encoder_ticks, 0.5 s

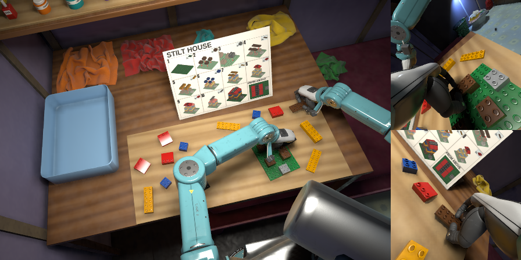R joints 85 44 -83 74 66 -46 22, 672 -280 808, 0 0 -100, 97 24 0, 8, tips 18 30 107, 18 61 108, 6 44 68. L joints 89 4 -92 75 84 -47 -11, 507 -131 815, 1 -1 -100, -17 98 -1, 9, tips 18 -30 106, 18 -63 107, 6 -45 63. Torso joints 217. Base. Camera 114 217 1851, 46 -4 -89, -20 -98 -7
3016,2551,1100,2889,2805,1520,2299,8,18,30,107,18,61,108,6,44,68,3060,2089,1002,2897,3007,1519,1921,9,18,-30,106,18,-63,107,6,-45,63,217,0,0,2048

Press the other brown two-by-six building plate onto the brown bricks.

3037,2584,1106,3030,3018,1492,1948,0,17,31,105,19,57,106,6,44,65,3080,2150,1009,2974,3018,1504,1929,13,18,-28,106,18,-66,107,6,-45,69,218,0,0,2048
